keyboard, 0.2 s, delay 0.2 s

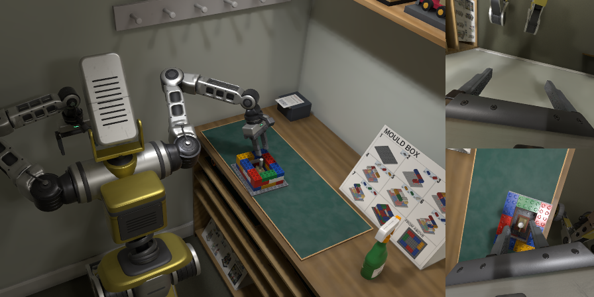R 180 1072 1332, 28 94 -20, -58 0 -81, 40. L -487 1041 1285, 0 100 0, -89 0 -46, 110. Base. Camera 1216, 2 63 78, 100 -3 0

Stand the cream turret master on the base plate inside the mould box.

R> r1
